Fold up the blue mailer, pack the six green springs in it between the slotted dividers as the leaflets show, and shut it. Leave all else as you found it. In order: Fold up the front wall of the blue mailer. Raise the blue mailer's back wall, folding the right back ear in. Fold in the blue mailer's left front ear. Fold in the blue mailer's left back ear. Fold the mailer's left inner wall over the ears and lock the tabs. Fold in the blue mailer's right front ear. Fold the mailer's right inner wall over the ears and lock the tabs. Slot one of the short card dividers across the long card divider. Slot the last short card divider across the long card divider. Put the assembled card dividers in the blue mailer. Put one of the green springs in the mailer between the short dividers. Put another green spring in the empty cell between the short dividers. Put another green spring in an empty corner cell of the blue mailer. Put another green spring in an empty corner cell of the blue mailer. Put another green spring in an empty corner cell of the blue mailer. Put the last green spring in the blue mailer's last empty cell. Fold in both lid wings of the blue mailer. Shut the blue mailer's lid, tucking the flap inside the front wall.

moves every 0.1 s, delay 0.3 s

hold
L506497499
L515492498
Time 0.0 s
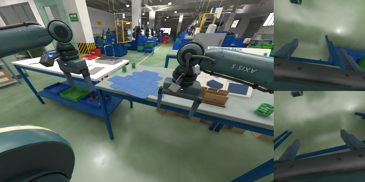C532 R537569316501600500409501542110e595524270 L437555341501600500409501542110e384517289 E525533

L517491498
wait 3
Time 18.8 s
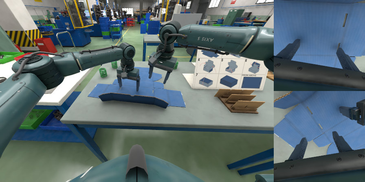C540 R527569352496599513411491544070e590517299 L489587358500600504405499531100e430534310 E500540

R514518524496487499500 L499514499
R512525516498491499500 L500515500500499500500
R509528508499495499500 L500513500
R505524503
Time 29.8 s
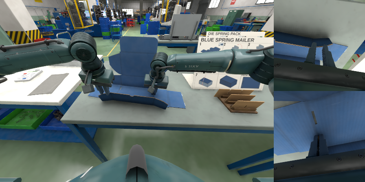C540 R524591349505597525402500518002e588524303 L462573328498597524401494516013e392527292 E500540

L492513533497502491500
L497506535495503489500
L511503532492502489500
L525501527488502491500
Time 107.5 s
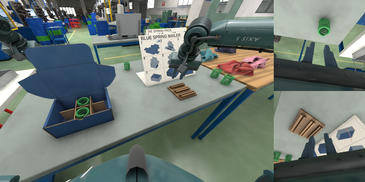C540 R554564349511593534404501528026e605510285 L366557373483587547406500466026e377528275 E500540

R565502514503508499500
R566503514503507499500
R566503514503507498500
R565502514503508498500
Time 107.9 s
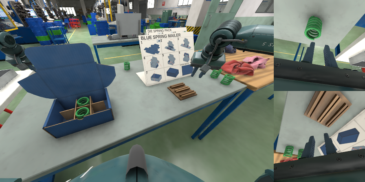C540 R582564355517592537408501538026e617515275 L357566376482587546407500463026e378531277 E500540

R565502514503508498500e506506493
R564503514503507499500e503503496
R564502514503507499500
R564502514503507499500
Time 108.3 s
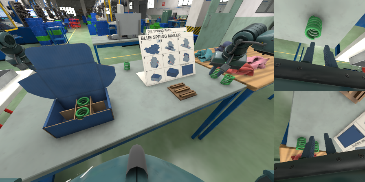C540 R610566361522590538412501548026e622521269 L358566376482587546407500463026e378531277 E500540

R563502514503507498500
R551501511503506498500
R536500509503505499500
R518500505
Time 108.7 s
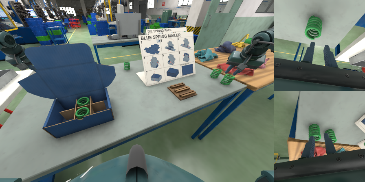C540 R638567366527588539418500557026e623523269 L358566376482587546407500463026e378531277 E500540

hold
R500499501
hold
hold
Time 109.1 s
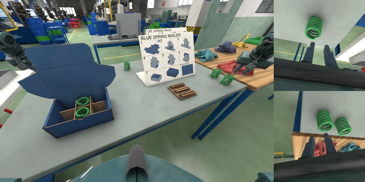C540 R651567369530587539421500561026e621524273 L358566376482587546407500463026e378531277 E500540

hold
hold
R499500501
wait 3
R503511505 L501511503
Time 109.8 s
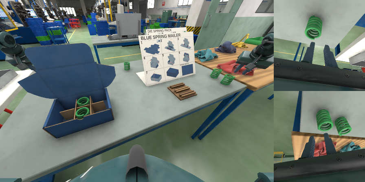C540 R651567369530587540421500561026e621524273 L358566376482587546407500463026e378531277 E500540

R505521510 L503522506
R504525509 L502526505
R502521503 L501521501
R501512499 L500512499
